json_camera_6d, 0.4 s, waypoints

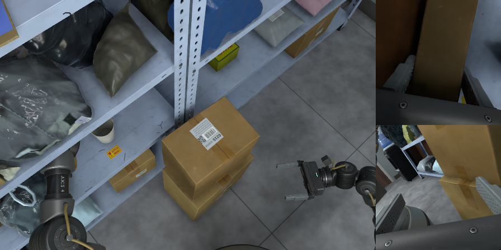R 331 194 1244, -99 10 0, -8 -79 61, 110. L -368 -46 1160, -6 -27 96, 55 79 25, 66. Camera 1646, 3 -38 -92
{"right": {"position": [0.331, 0.194, 1.244], "rotation": [-0.062, -0.603, -0.795, -0.084, -0.791, 0.606], "gripper": 0.110}, "left": {"position": [-0.368, -0.046, 1.160], "rotation": [0.831, -0.547, -0.103, 0.554, 0.794, 0.252], "gripper": 0.066}}

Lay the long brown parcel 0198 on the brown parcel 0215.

{"right": {"position": [0.331, 0.194, 1.244], "rotation": [-0.061, -0.602, -0.796, -0.084, -0.792, 0.605], "gripper": 0.110}, "left": {"position": [-0.363, -0.049, 1.131], "rotation": [0.867, -0.476, -0.150, 0.483, 0.724, 0.493], "gripper": 0.057}}
